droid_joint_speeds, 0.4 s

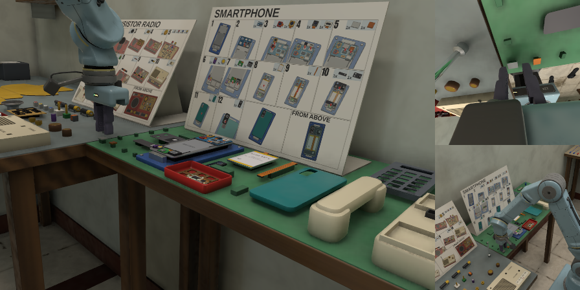R joints -5 25 10 117 -19 46 8, 484 97 34, 0 0 -100, 0 -100 0, 23. Torso joints 389. Camera 104 -597 222, 70 66 -28, 69 -72 4

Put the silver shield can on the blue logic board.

[-0.01, 0.02, 0.00, 0.02, 0.00, -0.05, 0.03, 0.68, 0.000]
